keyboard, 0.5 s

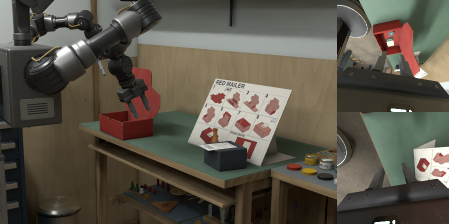R -105 377 1975, 38 90 20, 75 -43 50, 48. L -284 261 2375, 35 86 -38, 93 -27 25, 34. Base. Camera 530, 0 19 98, 100 0 0

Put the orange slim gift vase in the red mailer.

R> d116 r10 s43 i30 e36 l2 L> d58 f15 w26 k25 q12 j4
